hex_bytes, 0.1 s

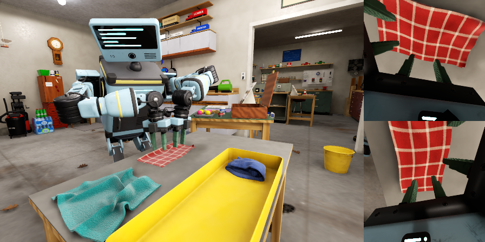R -103 246 721, 7 100 0, 94 -6 -32, 36. L -18 243 764, -9 100 0, 53 5 85, 50. Base. Camera 302, 0 18 98, 100 2 0

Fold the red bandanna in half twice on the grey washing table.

8577BC7FB7FC7F1A079968008008008008008008C3800800800
